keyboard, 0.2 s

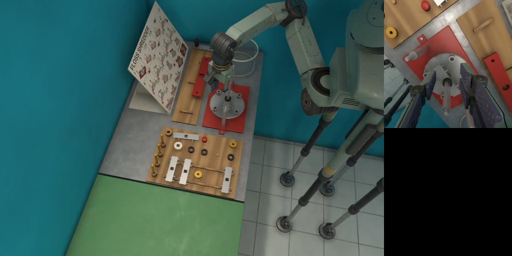R 106 1039 838, 0 100 0, -70 1 72, 38. Base. Camera 2009, 0 84 54, 100 0 0

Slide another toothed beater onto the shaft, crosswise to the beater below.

> a21 f17 s19 e8
